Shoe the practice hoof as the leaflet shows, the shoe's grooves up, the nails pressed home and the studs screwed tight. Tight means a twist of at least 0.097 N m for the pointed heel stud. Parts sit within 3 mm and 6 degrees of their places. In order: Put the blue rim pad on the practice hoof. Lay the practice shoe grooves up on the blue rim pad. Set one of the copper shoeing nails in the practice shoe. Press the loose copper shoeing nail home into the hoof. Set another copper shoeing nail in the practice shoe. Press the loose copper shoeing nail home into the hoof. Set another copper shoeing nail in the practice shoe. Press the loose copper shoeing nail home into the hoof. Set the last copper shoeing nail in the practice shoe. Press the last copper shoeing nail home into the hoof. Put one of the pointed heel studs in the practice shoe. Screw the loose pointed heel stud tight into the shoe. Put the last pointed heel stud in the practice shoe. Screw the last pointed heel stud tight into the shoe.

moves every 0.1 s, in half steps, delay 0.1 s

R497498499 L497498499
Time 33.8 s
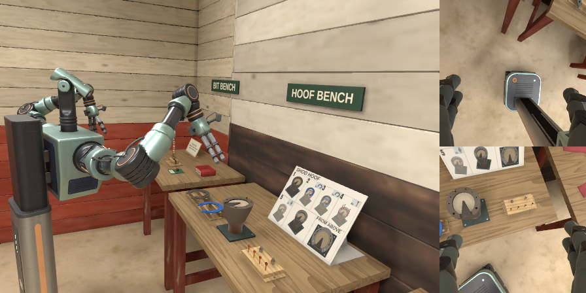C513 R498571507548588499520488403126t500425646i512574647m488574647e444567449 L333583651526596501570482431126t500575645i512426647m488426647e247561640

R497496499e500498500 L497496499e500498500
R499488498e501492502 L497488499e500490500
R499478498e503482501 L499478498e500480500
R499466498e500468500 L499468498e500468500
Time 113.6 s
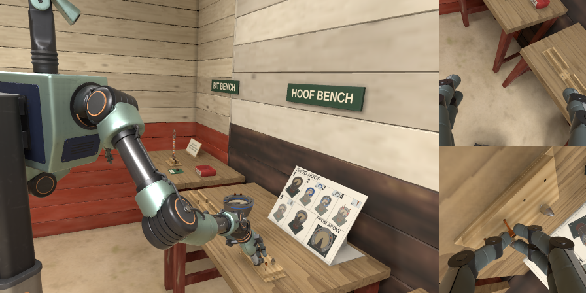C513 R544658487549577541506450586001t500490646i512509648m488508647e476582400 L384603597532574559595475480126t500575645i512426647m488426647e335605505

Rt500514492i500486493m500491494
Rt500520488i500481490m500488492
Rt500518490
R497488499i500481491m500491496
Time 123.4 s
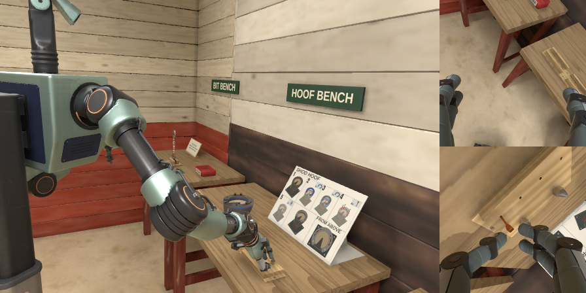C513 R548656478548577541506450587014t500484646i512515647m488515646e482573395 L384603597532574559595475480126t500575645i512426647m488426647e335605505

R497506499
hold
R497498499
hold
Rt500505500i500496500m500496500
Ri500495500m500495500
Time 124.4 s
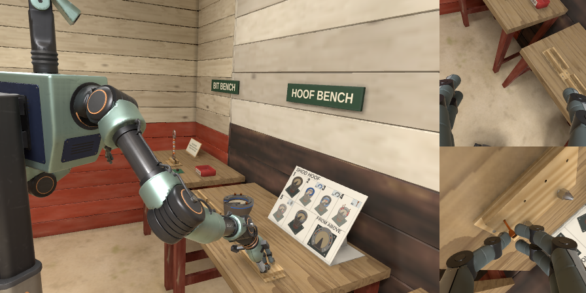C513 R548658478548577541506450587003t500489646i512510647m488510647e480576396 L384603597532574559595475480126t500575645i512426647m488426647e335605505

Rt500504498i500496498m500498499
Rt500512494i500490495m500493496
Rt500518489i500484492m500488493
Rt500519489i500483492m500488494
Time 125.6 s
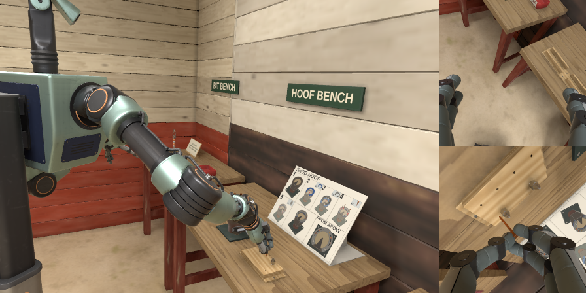C513 R548641486548578541506451587000t500495644i512509647m488501643e489566396 L384603597532574559595475480126t500575645i512426647m488426647e335605505

R482442592
R482444596501502497500
R485444593
R483444594501500497500
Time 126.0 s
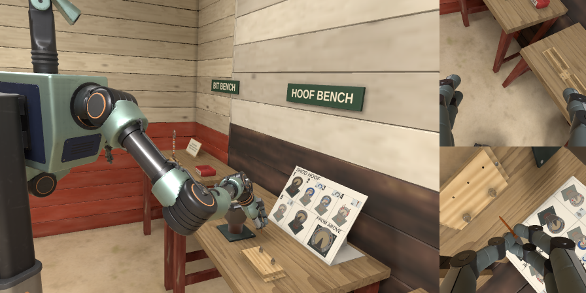C513 R545630503549577541506450587000t500495644i512509647m488501643e486577406 L384603597532574559595475480126t500575645i512426647m488426647e335605505

R483446594501500497500
R482452596501502497500
R482456601501502497500
R482472601
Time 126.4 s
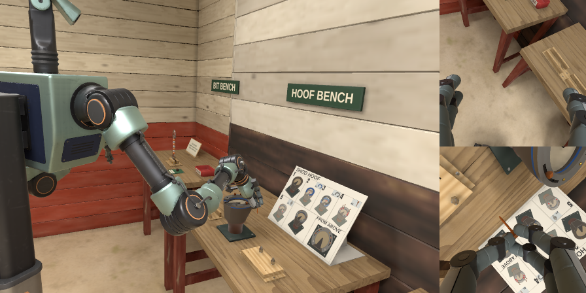C513 R542620523550576541506450586000t500495644i512509647m488501643e480590428 L384603597532574559595475480126t500575645i512426647m488426647e335605505

R482484601501500497500
R485498588
R489504563t500515492i500480490
R493504533499500498500
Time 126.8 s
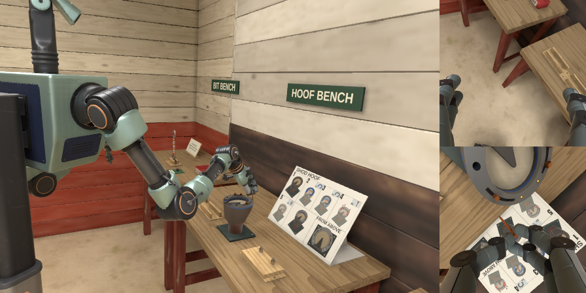C513 R539617543551576541505450586000t500495644i512509647m488501643e471594452 L384603597532574559595475481126t500575645i512426647m488426647e335605505

R496500509
hold
hold
R498504496504500503500
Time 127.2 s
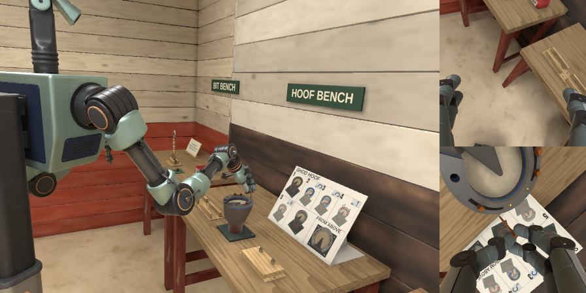C513 R538617547552575540505450587000t500494644i512509647m488500643e469594457 L384603597532574559595475480126t500575645i512426647m488426647e335605505

R499510498505500504500
R498512496505500504500
R498510496506500503500
R498508496
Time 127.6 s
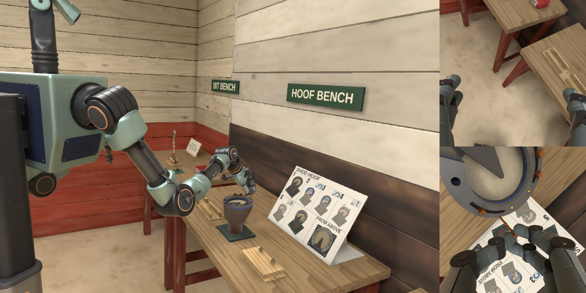C513 R538619547550576542506448585000t500494644i512509647m488500643e470594456 L384603597532574559595475480126t500575645i512426647m488426647e335605505

R499506498
R497506499
R497508499
R499506498
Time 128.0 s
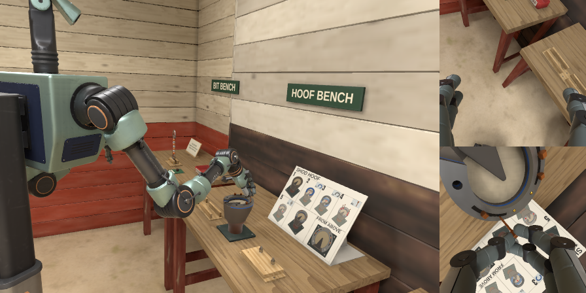C513 R538621547550575544506447584000t500494644i512509647m488500643e470595455 L384603597532574559595475480126t500575645i512426647m488426647e335605505

hold
hold
hold
R497502499
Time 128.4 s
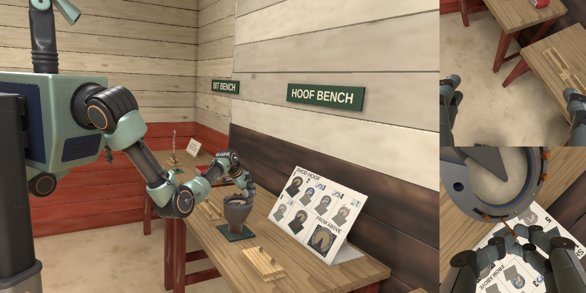C513 R538622547550575544506447584000t500494644i512509647m488500643e469595455 L384603597532574559595475480126t500575645i512426647m488426647e335605505

R497506499
R497512499t500515493i500479489
R499512498
R499512498
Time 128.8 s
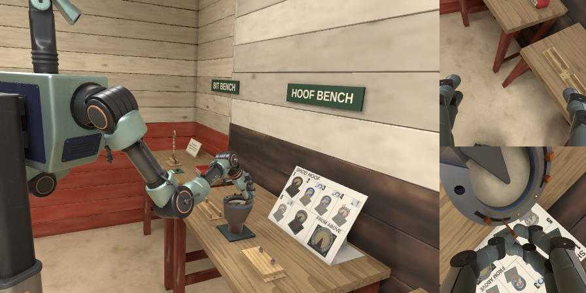C513 R538624547550575543506447584000t500494644i512509646m488500643e469595455 L384603597532574559595475480126t500575645i512426647m488426647e335605505

R499512498
hold
hold
R499502498
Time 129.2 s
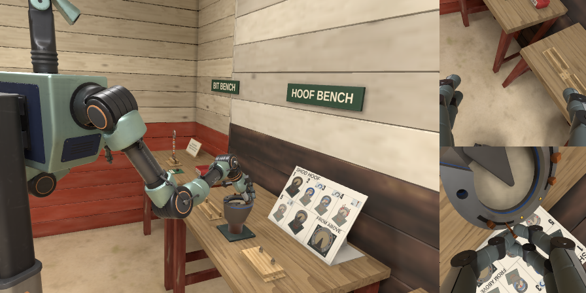C513 R538626547550575544506447584000t500494644i512509646m488500643e469595454 L384603597532574559595475480126t500575645i512426647m488426647e335605505

hold
Rt500512494i500484492m500494497
R499498498t500504498i500494498m500498499
R499496498t500499500i500501500m500501500
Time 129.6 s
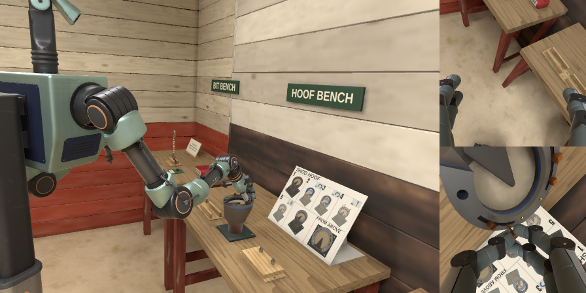C513 R538626547550575544506447584000t500494645i512509646m488500643e468595454 L384603597532574559595475480126t500575645i512426647m488426647e335605505

Rt500498500i500502500m500502500
R497494499t500497500i500503500m500503500
R497488499495496496500t500496500i500503500m500504500
R497480499491488491500t500492500i500506499m500509501
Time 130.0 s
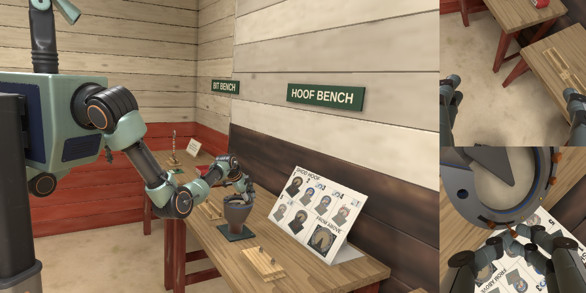C513 R538626547550575543506447585000t500491645i512512647m488503644e469595454 L384603597532574559595475480126t500575645i512426647m488426647e335605505

R499476498484480484500i500504499m500510502
R501478497480474479500t500495501i500501500
R502484492479470478500m500505502
R507488487479470478500m500503501
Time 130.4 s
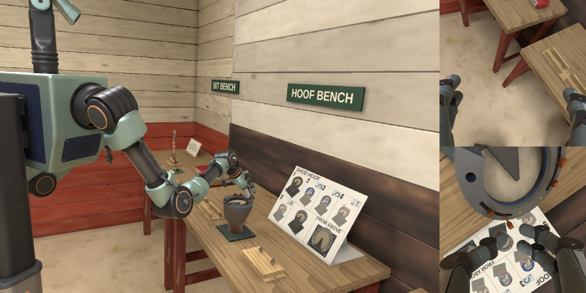C513 R538622547552574542488458590013t500484645i512516646m488513645e468595455 L384603597532574559595475480126t500575645i512426647m488426647e335605505

R509496484480476479500m500502501
R508500486484482484500
R504508491493490492500
R500512496
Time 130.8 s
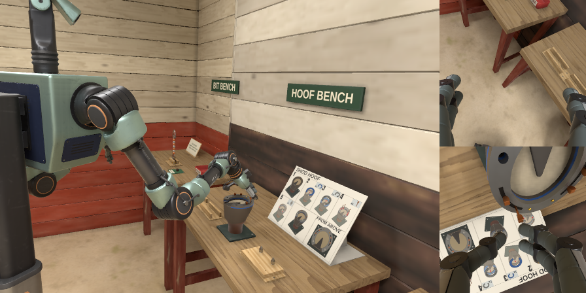C513 R540622544555573541468472591015t500483646i512515647m488515646e469595453 L384603597532574559595475480126t500575645i512426647m488426647e335605505

R499516498
R496522497
R496526497498500501500
R496530497
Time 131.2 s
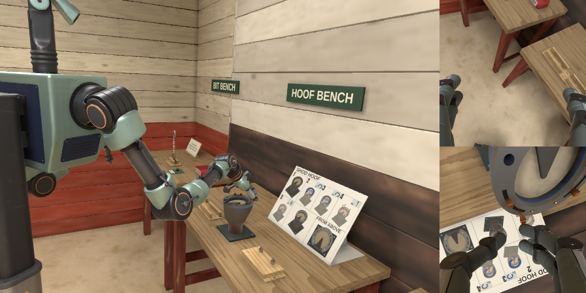C513 R541624544555572543467471590015t500483646i512516647m488515647e469596452 L384603597532574559595475480126t500575645i512426647m488426647e335605505

R499530498
R498528496
R498528496
R497532495
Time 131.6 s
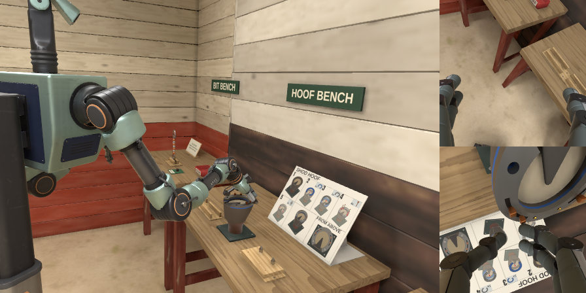C513 R541627545555571543467471590015t500483646i512515646m488515647e468596452 L384603597532574559595475480126t500575645i512426647m488426647e335605505

R497532495
hold
Ri500499502
hold
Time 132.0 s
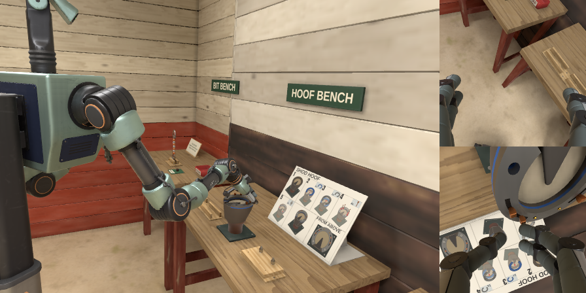C513 R541627545556571544467470590015t500483646i512516645m488515647e468596452 L384603597532574559595475480126t500575645i512426647m488426647e335605505

R497532495
Rt500497500i500504503m500504500
R497532495t500495500i500507503m500506500
Ri500508503
Ri500508503
Ri500508503
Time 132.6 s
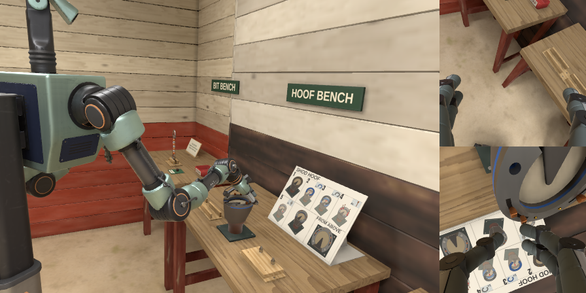C513 R541627544556571544467470590023t500479646i512518646m488520647e468596452 L384602597532574559595475480126t500575645i512426647m488426647e335605505

hold
R496528497i500508503
R495512498
R496492497493500504500i500508503
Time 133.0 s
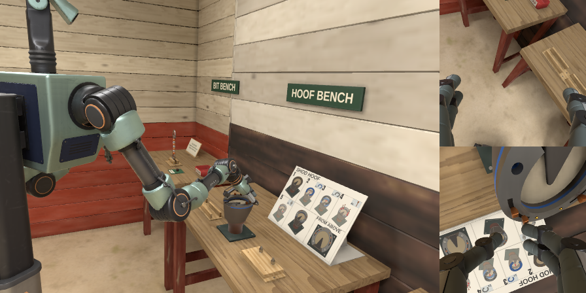C513 R541627544555571544467471590025t500478646i512520646m488521647e468596452 L384603597532574559595475480126t500575645i512426647m488426647e335605505

R499468489483490502500
R505446472473478501500i500503501
R508464441461464503500i500496499
R514502413450450509500i500495498
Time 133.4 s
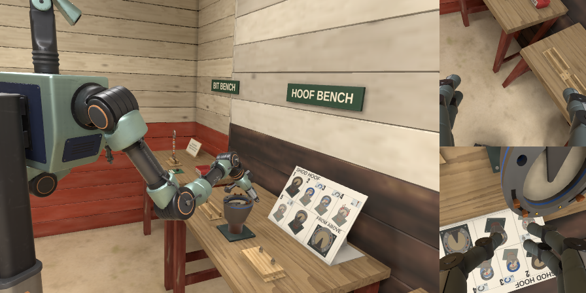C513 R541622542551576539461480590028t500478646i512527649m488521647e472594451 L384603598532574559595475481126t500575645i512426647m488426647e335605505

R516542409443440513500i500495498
R518562417442430516500
R514572431447426520500
R513576431452422524500
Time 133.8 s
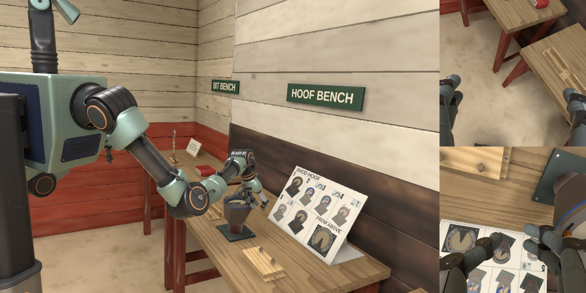C513 R544628525532592525429506570026t500478646i512522647m488521647e482588445 L384602597532574559595475480126t500575645i512426647m488426647e335605505

R512576434460428527500
R510576435468436525500
R506568453478452519500
R502556471486468512500
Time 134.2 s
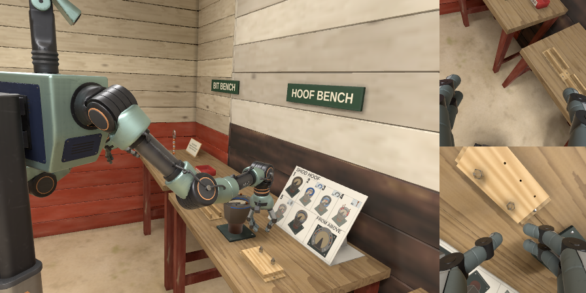C513 R547645511506600506403505524026t500478646i512521647m488521647e487583450 L384603597532574559595475480126t500575645i512426647m488426647e335605505

R500534488494482506500
hold
hold
hold
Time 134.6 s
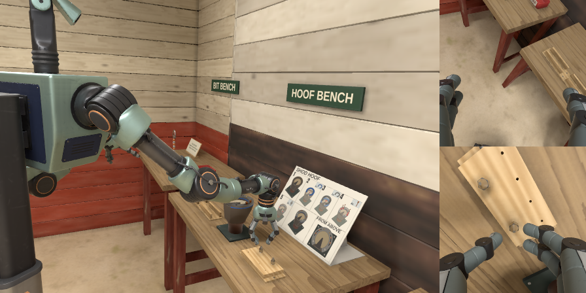C513 R547653507500600500400500508026t500478646i512521647m488521647e488581455 L384603597532574559595475480126t500575645i512426647m488426647e335605505

R498512496
R499526498
R498534501
R498528501500500500500
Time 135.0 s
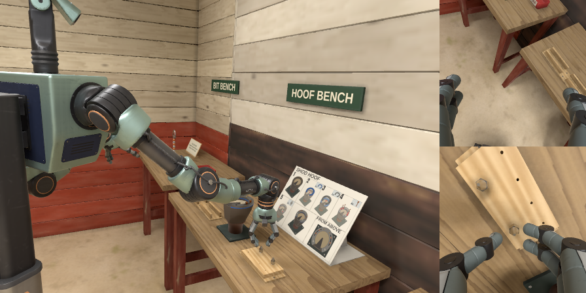C513 R548657507500600500400500508026t500478646i512521647m488521647e488580457 L384603597532574559595475480126t500575645i512426647m488426647e335605505

R497522499
R497514499
R497506499
hold
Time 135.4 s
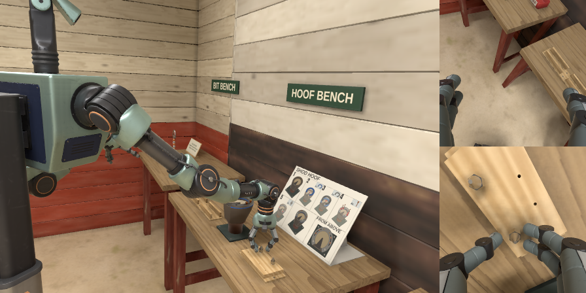C513 R548661507500600500400500508026t500478646i512521647m488521647e487580460 L384603597532574559595475480126t500575645i512426647m488426647e335605505

hold
Rt500505500i500496500m500496500
Rt500506500i500495500m500495500
Rt500506500i500495500m500495500
Rt500506500i500495500m500495500
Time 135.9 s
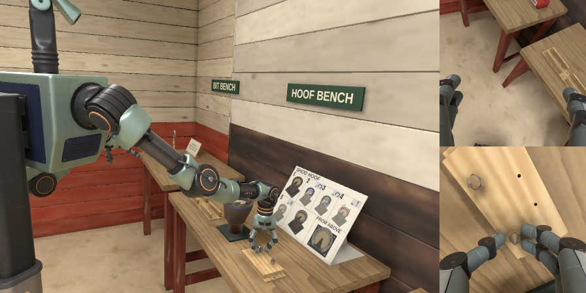C513 R548662507500600500400500508018t500483646i512518647m488517647e487580460 L384603597532574559595475480126t500575645i512426647m488426647e335605505

Rt500506500i500495500m500495500
Rt500506500i500495500m500495500
Rt500506500i500495500m500495500
Rt500500499i500499500m500495500
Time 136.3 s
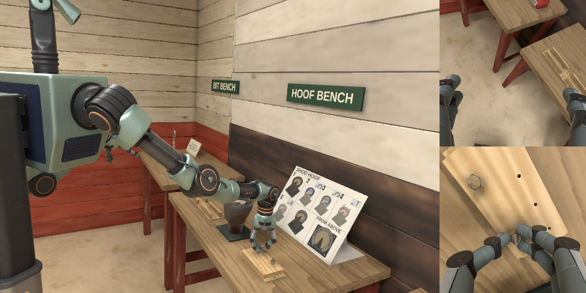C513 R548662507500600500400500508007t500489646i512513647m488513647e487580460 L384603597532574559595475480126t500575645i512426647m488426647e335605505

Rt500500499m500494499
Rm500493499
Rt500505499i500497499m500497499
Rt500512495i500492497m500493497
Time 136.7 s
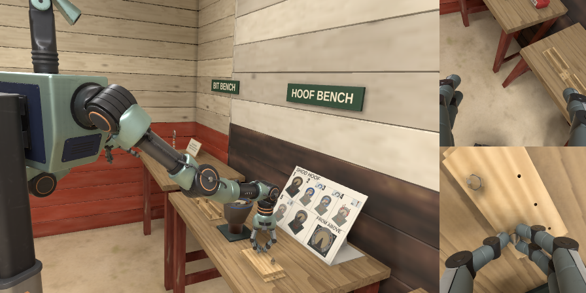C513 R548662507500600500400500508006t500488646i512512647m488509647e487580460 L384603597532574559595475480126t500575645i512426647m488426647e335605505

Rt500517492i500488495m500489494
Rt500518491i500487494m500486493
R497494499t500512495i500491497m500490496
R497476499t500511495i500491497m500491496
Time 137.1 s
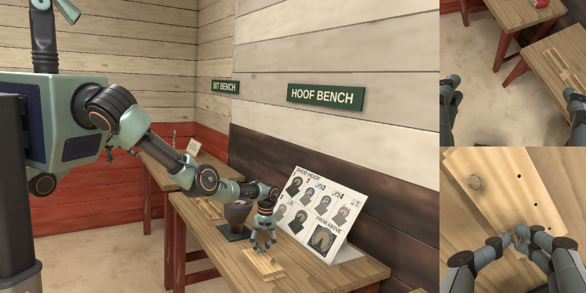C513 R548662507500600500400500508002t500490645i512511646m488509647e487580460 L384603597532574559595475480126t500575645i512426647m488426647e335605505

R497452499
R490424508500492500500
R484406520500484500500
R473400538500476500500t500512495i500490496m500490496
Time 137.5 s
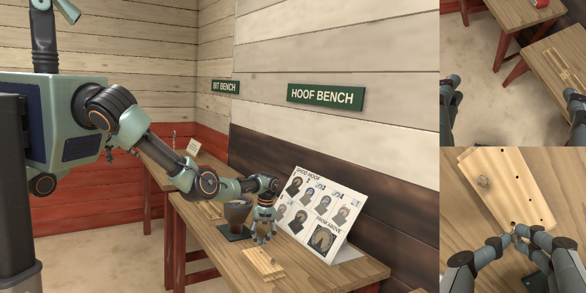C513 R546648509500600500400500503003t500490645i512511647m488509647e488581455 L384603597532574559595475480126t500575645i512426647m488426647e335605505

R464404551500470500500t500514493i500489495m500489495
R458410562500466500500t500515492i500488494m500487494
R459416563500464500500t500516492i500487494
R458424562498462501500
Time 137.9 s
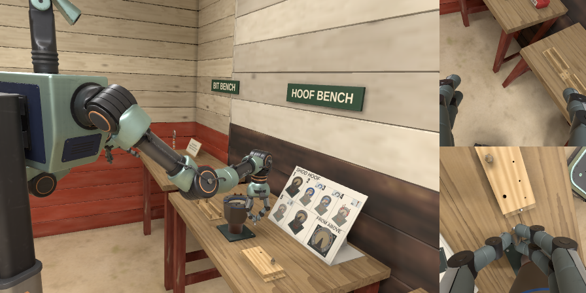C513 R539630521500600500402500480002t500491645i512510646m488509647e486580461 L384603597532574559595475480126t500575645i512426647m488426647e335605505

R458430562500462500500t500511495i500491497m500491496
R455442568500462500500
R450460575500462500500
R445480583500462500500
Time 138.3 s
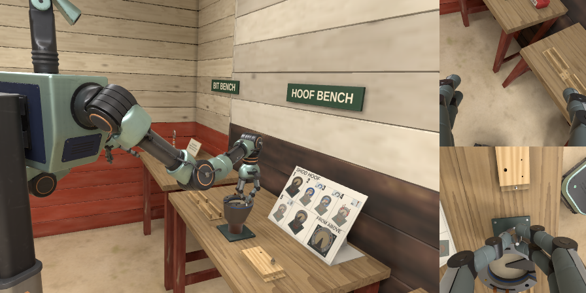C513 R532620533500600500409500458002t500490645i512511647m488509647e484578470 L384603597532574559595475480126t500575645i512426647m488426647e335605505

R442496589500462500500
R439506593500466500500
R442506589500470500500
R448504576500476500500i500490496m500490496
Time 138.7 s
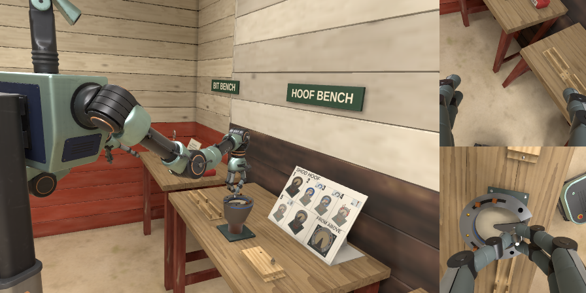C513 R520619551500600500423500436002t500490645i512511647m488509647e476573484 L384603597532574559595475480126t500575645i512426647m488426647e335605505

R462504555502484499500t500513494i500488495m500488495
R478502530t500511495i500490496m500490496
hold
hold
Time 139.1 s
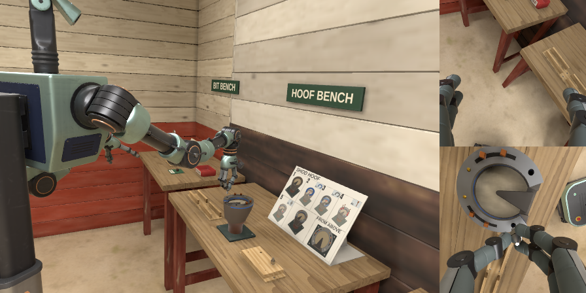C513 R513620562500600500430500429002t500490645i512511647m488509647e471567494 L384603597532574559595475480126t500575645i512426647m488426647e335605505

hold
hold
hold
R499504498
R499510498
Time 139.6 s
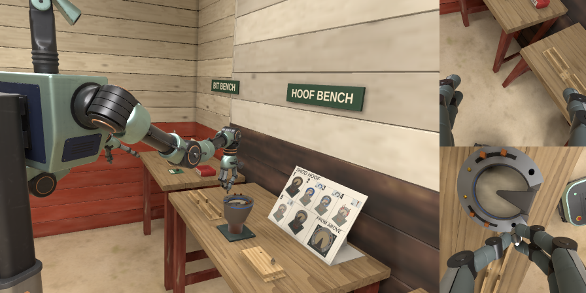C513 R513620562500600500430500429002t500490645i512511647m488509647e471567494 L384603597532574559595475480126t500575645i512426647m488426647e335605505

R498512496
R498510496
R498510496
R499510498
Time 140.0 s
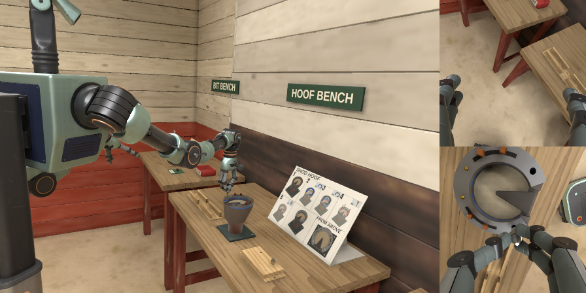C513 R513623562500600500430500429002t500490645i512511647m488509647e471567494 L384603597532574559595475480126t500575645i512426647m488426647e335605505

R497508499
R497504499
R498502496
hold
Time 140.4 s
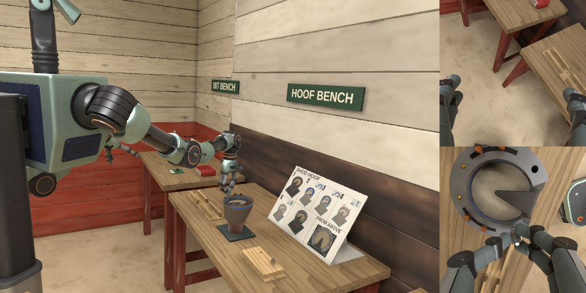C513 R513625562500600500430500429002t500490645i512511647m488509647e471567494 L384603597532574559595475480126t500575645i512426647m488426647e335605505

R498498496
hold
hold
R498502496
R498508496t500512495i500489495m500489495
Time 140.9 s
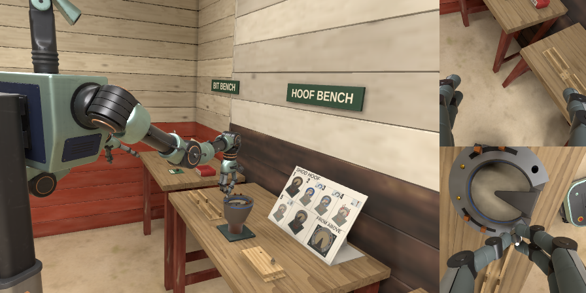C513 R513626562500600500430500429002t500490645i512511647m488509647e471567494 L384603597532574559595475480126t500575645i512426647m488426647e335605505

R498512496
R499512498
R499508498
R498508496500506500500
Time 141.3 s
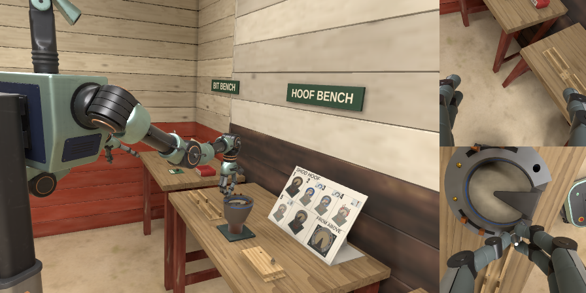C513 R514628562500600500430500429002t500490646i512510646m488508646e471567494 L384603597532574559595475480126t500575645i512426647m488426647e335605505

R497506495500542500500t500515493
R499504494500584500500t500517492i500489496m500488495
R499504494498606501500t500519490i500487494m500487494
R499504494498612501500m500486494
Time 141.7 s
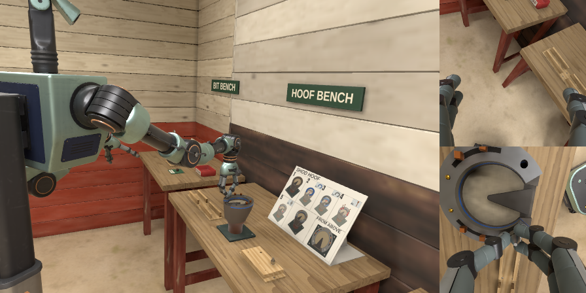C513 R514628562500600500413501451002t500490645i512509646m488508646e471567494 L384603597532574559595475480126t500575645i512426647m488426647e335605505

R498504492500614500500
R498504492500614500500
R496504493500612500500
R496504493500612500500
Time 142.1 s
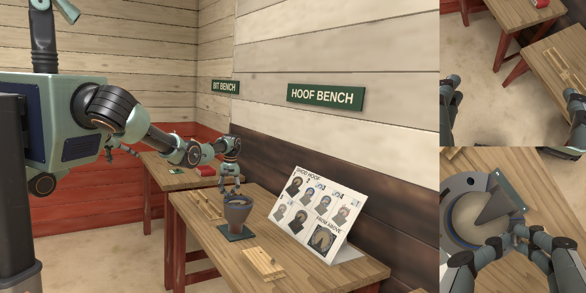C513 R514628561500600500406500535001t500490645i512509645m488508646e471567493 L384603597532574559595475480126t500575645i512426647m488426647e335605505

R496504493500614500500
R496504493500614500500
R494504494498614501500
R495504496498614501500
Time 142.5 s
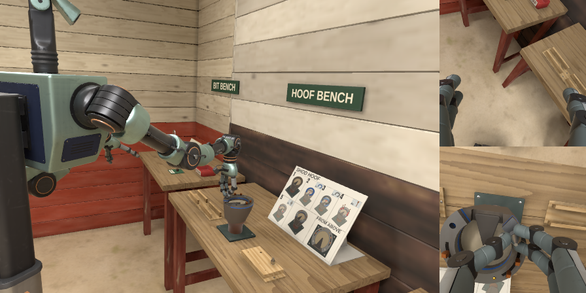C513 R514629560500600500449500586001t500490645i512509645m488508646e471568493 L384603597532574559595475480126t500575645i512426647m488426647e335605505

R495504496500614500500
R495504496500614500500
R495504496500612500500
R496504497500612500500
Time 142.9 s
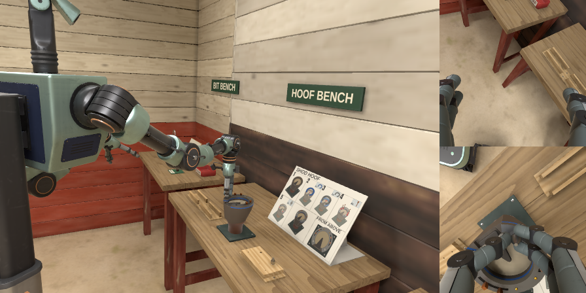C513 R513629560500600500526500597001t500490645i512509645m488508646e471569493 L384603597532574559595475480126t500575645i512426647m488426647e335605505

R496504497500612500500
R496502497500614500500
R496502497498614501500
R496504497498614501500
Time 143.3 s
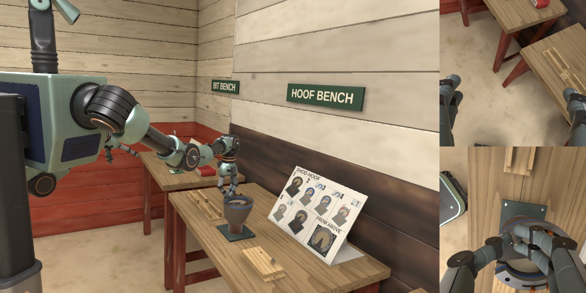C513 R512629561500600500586499551001t500490645i512509645m488508646e470569493 L384603597532574559595475480126t500575645i512426647m488426647e335605505

R498504496500612500500
R498502496500612500500
R499502498500612500500
R499502498500614500500
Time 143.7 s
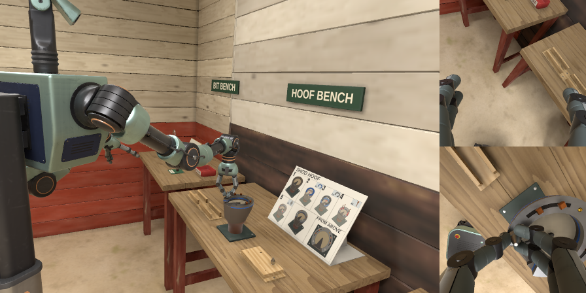C513 R512629561500600500597500476001t500490645i512509645m488508646e470569493 L384603597532574559595475480126t500575645i512426647m488426647e335605505

R498502496500612500500
R500502496500614500500
R500502496500614500500
R500502496500614500500
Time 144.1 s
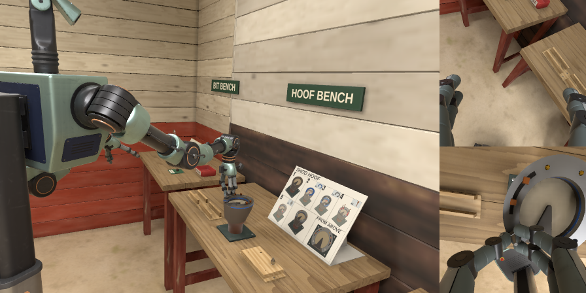C513 R513629562500600500552500414001t500490645i512509645m488508646e470568494 L384603597532574559595475480126t500575645i512426647m488426647e335605505

R500502496501612502500
R500502496501606502500
R499502494498570501500
R497502495498528501500
